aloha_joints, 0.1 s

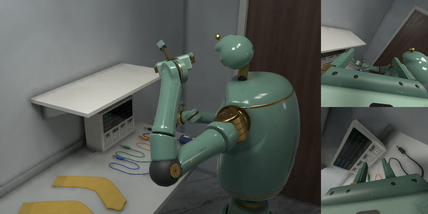R joints 20 36 -38 126 -3 -74 -62, 539 -209 120, 96 -4 -27, -20 -79 -59, 40. L joints 75 67 -1 133 -72 65 9, 310 170 561, 33 -94 -7, -90 -34 29, 110. Torso joints 286. Base. Camera -86 1271 868, 35 -85 -39, -93 -38 0
[1.308, 1.166, -0.021, 2.322, -1.262, 1.137, 0.161, 1.00, 0.355, 0.627, -0.659, 2.207, -0.058, -1.300, -1.080, 0.36, 0.286, 0.000, 0.000, 0.000]

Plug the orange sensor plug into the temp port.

[1.306, 1.166, -0.018, 2.321, -1.261, 1.138, 0.159, 1.00, 0.500, 0.558, -0.742, 2.113, 0.179, -1.519, -1.312, 0.36, 0.286, 0.000, 0.000, 0.000]
